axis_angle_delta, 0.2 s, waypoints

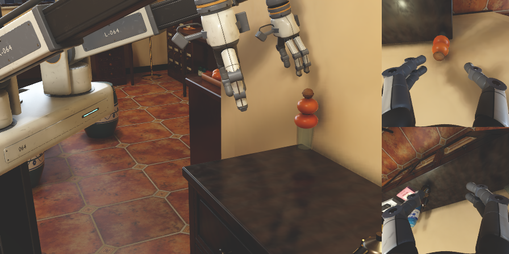R 683 -195 306, 23 10 -97, -39 92 0, 81, tips 0 -50 145, 12 48 147, -12 49 147. L 691 328 249, 25 19 -95, -61 80 0, 74, tips 0 46 146, 12 -45 147, -12 -45 147. Camera 903 -950 522, -36 87 -33, 93 37 -2

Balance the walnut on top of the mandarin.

right position: 0.0 0.0 0.0; gripper: 8.2; thumb: 0.0 0.0 0.0; index: 0.0 0.0 0.0; middle: 0.0 0.1 0.0
left position: -1.4 -0.3 2.2; rotation: 0.10 0.95 0.29 0.2; gripper: 7.5; thumb: 0.0 0.0 0.0; index: 0.0 0.0 0.0; middle: 0.0 0.0 0.0
